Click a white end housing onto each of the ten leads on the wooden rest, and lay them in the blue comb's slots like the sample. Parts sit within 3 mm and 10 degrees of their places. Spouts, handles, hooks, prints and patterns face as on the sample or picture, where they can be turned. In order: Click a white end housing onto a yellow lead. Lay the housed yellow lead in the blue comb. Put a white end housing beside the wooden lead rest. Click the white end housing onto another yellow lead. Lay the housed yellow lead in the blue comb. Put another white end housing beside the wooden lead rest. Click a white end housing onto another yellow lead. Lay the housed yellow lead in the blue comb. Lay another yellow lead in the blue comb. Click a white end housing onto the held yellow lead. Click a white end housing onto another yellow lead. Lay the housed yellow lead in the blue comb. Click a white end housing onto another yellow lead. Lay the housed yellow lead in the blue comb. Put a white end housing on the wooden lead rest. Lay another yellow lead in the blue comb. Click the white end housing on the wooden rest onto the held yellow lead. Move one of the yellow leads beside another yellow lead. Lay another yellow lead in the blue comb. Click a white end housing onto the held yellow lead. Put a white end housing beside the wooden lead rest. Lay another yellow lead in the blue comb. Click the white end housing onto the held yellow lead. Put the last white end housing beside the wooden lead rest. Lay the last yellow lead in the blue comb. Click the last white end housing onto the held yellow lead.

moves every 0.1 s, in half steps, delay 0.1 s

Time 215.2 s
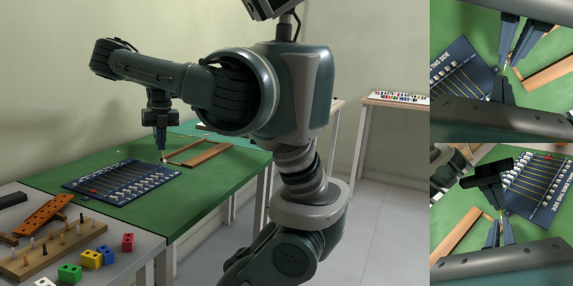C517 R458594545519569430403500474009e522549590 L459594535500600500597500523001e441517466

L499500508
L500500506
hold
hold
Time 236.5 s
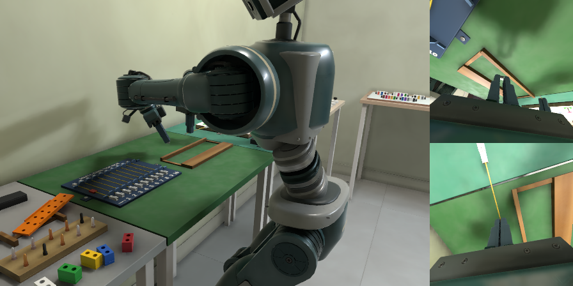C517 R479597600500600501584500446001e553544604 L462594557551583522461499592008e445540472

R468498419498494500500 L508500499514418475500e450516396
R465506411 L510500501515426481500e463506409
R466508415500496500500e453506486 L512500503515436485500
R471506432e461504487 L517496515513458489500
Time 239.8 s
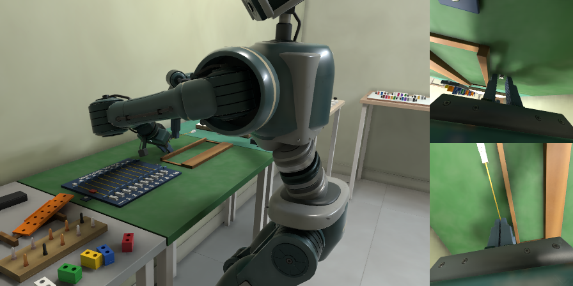C517 R468597575500600500587500450001e539547600 L461605566536569562414500550018e440550459

hold
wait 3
L500502500
hold
hold
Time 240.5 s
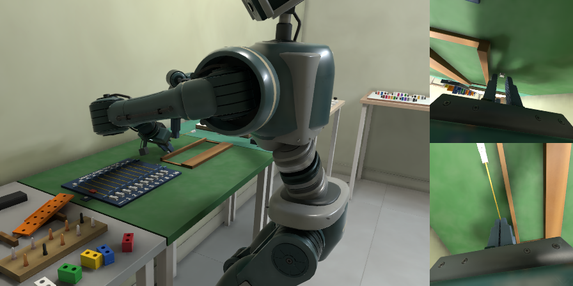C517 R468597575500600500587500450001e539547600 L461605566536569562414500550018e441550459

hold
L500502500
L500506500
L500508500
L500506500
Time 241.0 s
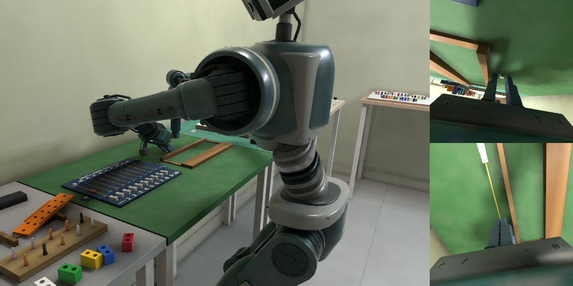C517 R468597575500600500587500450001e539547600 L461606566536569562414500550018e441551459

hold
L500504500500500500482
hold
hold
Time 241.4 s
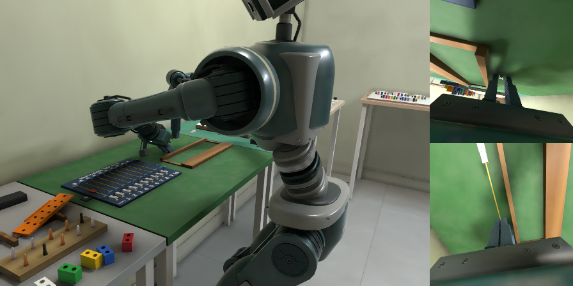C517 R468597575500600500587500450001e539547600 L461606566536569563413500550009e441551459

hold
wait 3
L502502498
L502500498
L502490500
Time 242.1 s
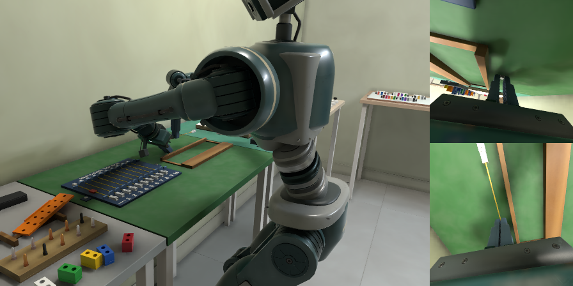C517 R468597575500600500587500450001e539547600 L461606566536569562414500550009e441551459

L502476500
L506458494
L513450487e483456485
L521452482e483456485
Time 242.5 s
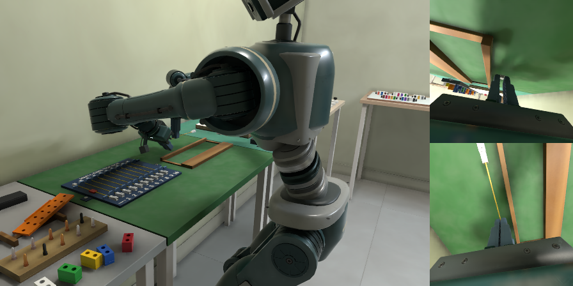C517 R468597575500600500587500450001e539547600 L463599565536569562414500550009e439545458

L524464480
L519482485
L509492493
L504500496
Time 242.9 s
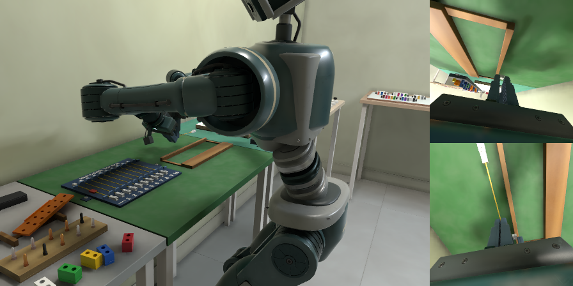C517 R468597575500600500587500450001e539547600 L466594562536569562414500550009e437540455

hold
hold
hold
L500500502500498500500
hold
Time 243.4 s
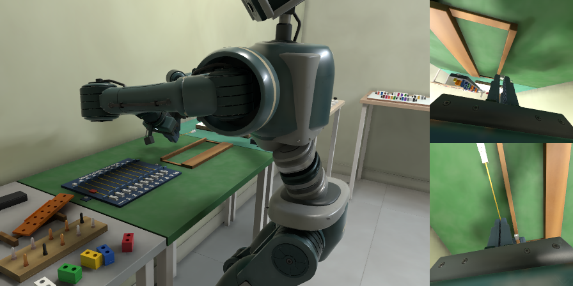C517 R468597575500600500587500450001e539547600 L466594562536569562413500550009e437540455

L500500500
hold
hold
R504500498
R508500495
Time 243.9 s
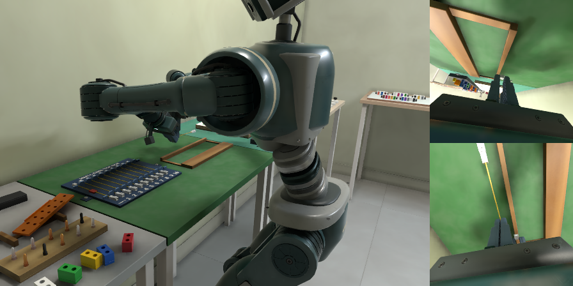C517 R468597574500600500587500450001e539547600 L466594562536569563413500550009e437540455

R519500489
R525498484
R521498484
R511500485
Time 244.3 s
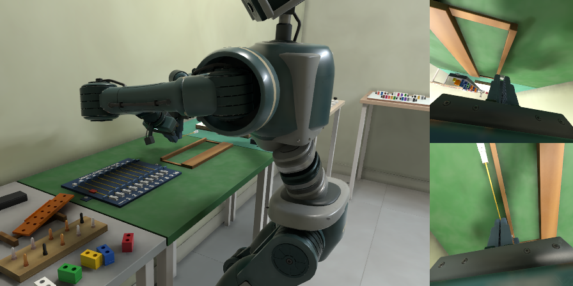C517 R472597572499600500587500450001e542547601 L466594562536569563413500550009e437540455

R503502486
R499500488
R497500492
hold
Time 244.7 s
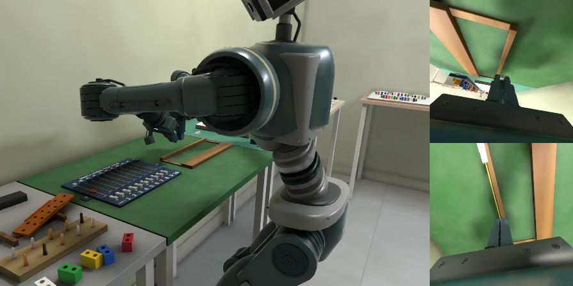C517 R472597569500600500587500450001e541548600 L466594562536569562413500550009e437540455

hold
hold
hold
R498500498
R498500496
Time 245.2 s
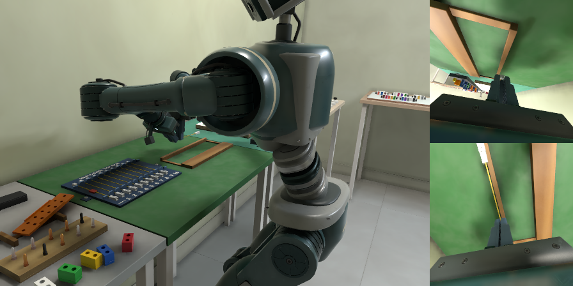C517 R472597569500600500587500450001e540548600 L466594562536569563413500550009e437540455

R497500492 L502500502
R495500488 L504498504
R495498488 L506498506
R493498485498500502500 L507496511504500498500
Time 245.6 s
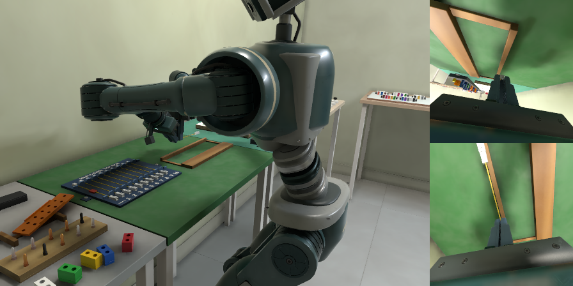C517 R471597568500600501586500449001e539548600 L467594562535570562413500550009e437540455

R493498483 L509496513
L511496513
R493498481
L511496513
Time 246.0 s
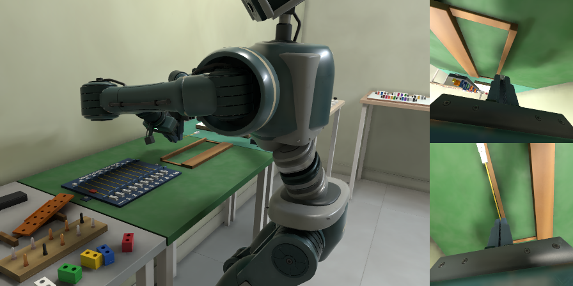C517 R471597568500600501586500449001e539548600 L467594562535570562413500549009e437540455

R493498485 L507496511
R495498490 L505496508504500498500
R498500496496498502500 L504498504502500500500
R500502500 L500500500
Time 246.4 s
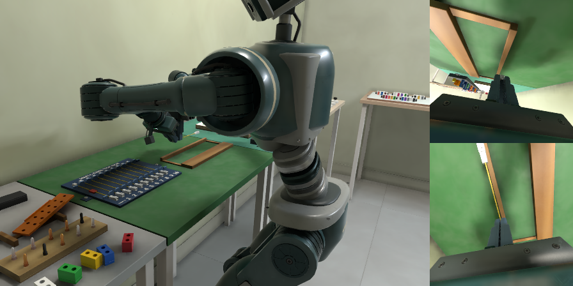C517 R471597568500600501586500449001e539548600 L467594562535570562413500549009e437540455

R500502502498498500500 L498500498
R502500504 L496500498500500500500
hold
hold
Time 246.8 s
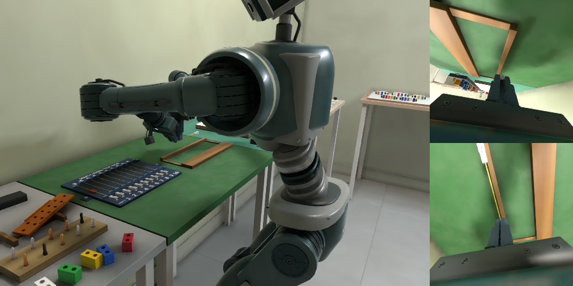C517 R471597568500600500587500450001e539548600 L467594562536569563413500550009e437540455

L496502496
hold
hold
L496502498498500500510
hold
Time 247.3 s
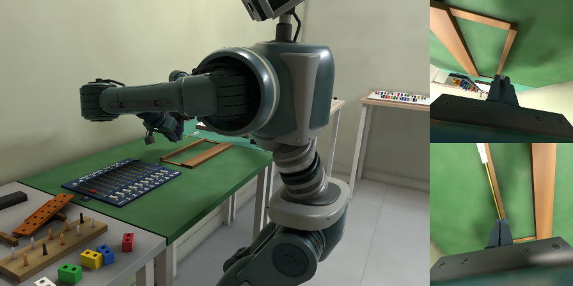C517 R471597568500600500587500450001e539548600 L466594562536570562413500550012e437540455

L498500498
hold
hold
L500500498
L496500494
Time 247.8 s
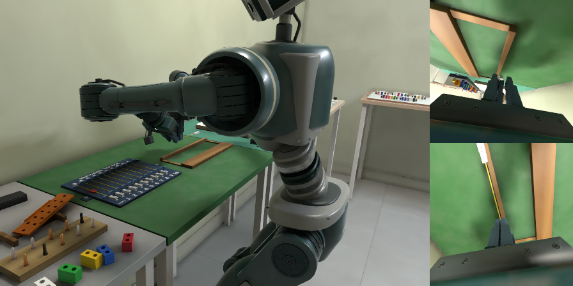C517 R471597568500600500587500450001e539548600 L466594561536570562413500550019e436540455

R498500498500494500500 L491500485
R496500496500486500500 L486500475
R493502491500466500500 L481498462498500502500
R487502485500444500500 L478496452494500504500
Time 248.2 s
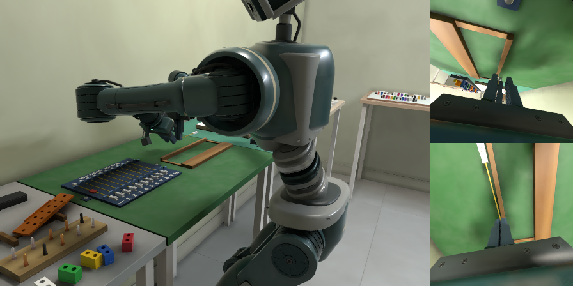C517 R470597567500600500594500466001e538548599 L463594555535571561413500550019e435540450

R483500481500426500500 L475492440490500505500
R482500479500416502500 L471488430487500507500e488464453
R480500476500410502500 L470486423483500509500e488454447
R480500476502410502500e475492490 L470484423481502511500
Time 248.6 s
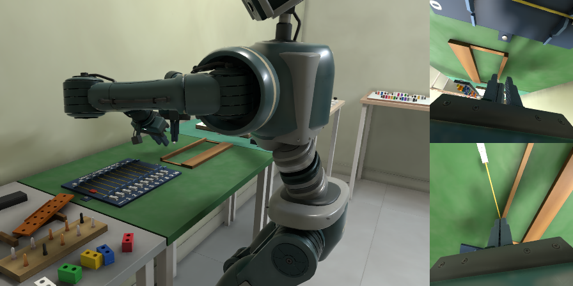C517 R466598562500600500596500526001e534547598 L457591540530578554413500549019e432533439

R480502476500410500500e471490488 L470486423481502511500
R480500476500408500500 L468484421483500511500
R482502477500408500500 L470486421483500509500
R480500476500408502500 L470484421481500509500
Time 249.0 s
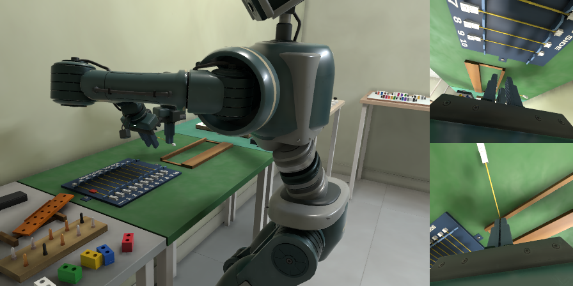C517 R462598557500600500559500580001e528545595 L450588523525586544413500550019e432525428

R480500476500410502500 L470486423481500511500
R480502476500410500500 L470486423481500511500
R480502476500408500500 L470484421481500511500
R480500476500408502500 L470484421481500509500
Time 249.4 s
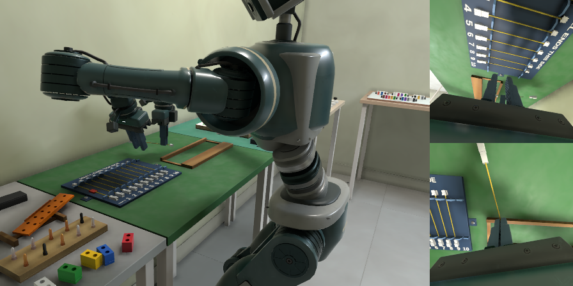C517 R458598552500600500497500600001e523544592 L444584507518593532413500549019e433520417

R482500477500410502500 L470486423483500509500e514476453
R482500477500410500500 L470486423483502511500
R480500476500408500500 L468484421481502511500
R480500478500410500500 L468484421481500511500
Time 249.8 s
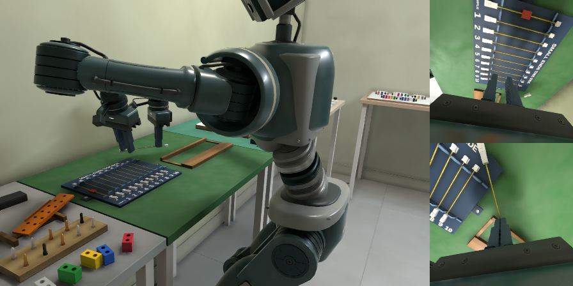C517 R454598547500600500436500577001e518542588 L438581490511597520413500550019e436516407

R480502478500410502500 L470486423481500511500
R480502476500408502500 L470484423481500511500
R480500476500408500500 L470484421481500509500e519488459
R482500477500408500500 L472486426483500509500
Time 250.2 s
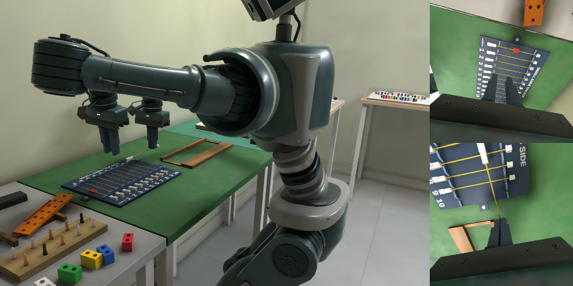C517 R450598543500600500405500530001e513541584 L432578476505600508413500550019e440515398

R482502477500408500500 L475488438485500509500
R480502476500410500500 L482492452489500507500
R478500476500408502500 L488494473494500504500
R480500476500410502500 L495498488496500502500
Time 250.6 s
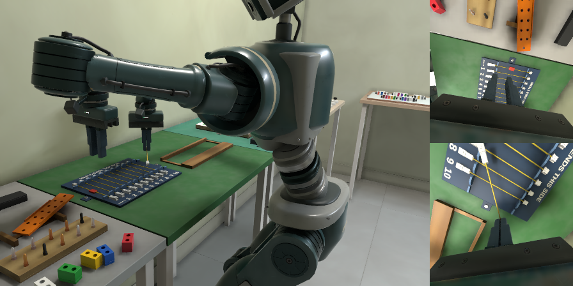C517 R446598538500600500407500465001e508540580 L428576465500600501413500550019e443514392

R482502479500412500500
R484502479500416500500 L500500500
R485500483500434500500
R491500489500454502500
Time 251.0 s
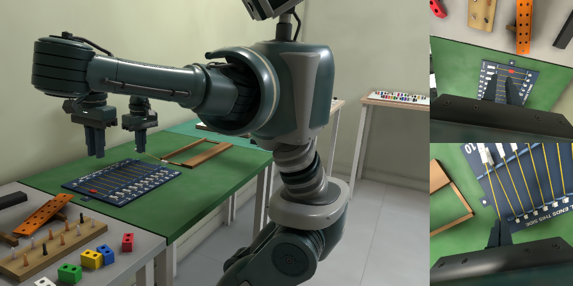C517 R442599534500600500441500419001e504539575 L428576465500600500413500550019e443514392

R494500494500476502500
R498500498500490500500
hold
hold
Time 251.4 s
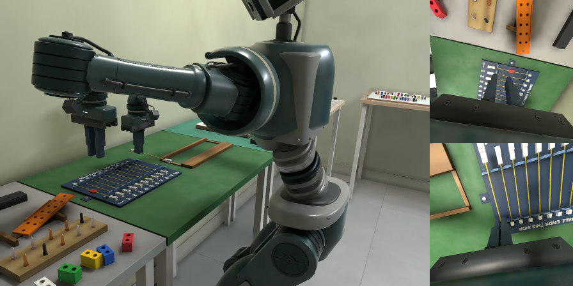C517 R441599533500600500451500413001e504539575 L428576465500600500413500550019e443514392

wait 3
R500504500
R500508500
R500520500
R500530500
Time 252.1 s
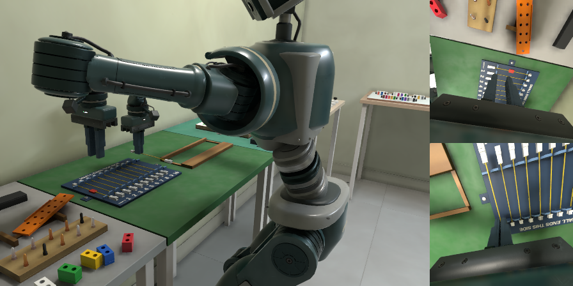C517 R441600533500600500451500413001e504539574 L428576465500600500413500550019e443514392

R500536500
R500534500
R500524500
R500514500500500500511
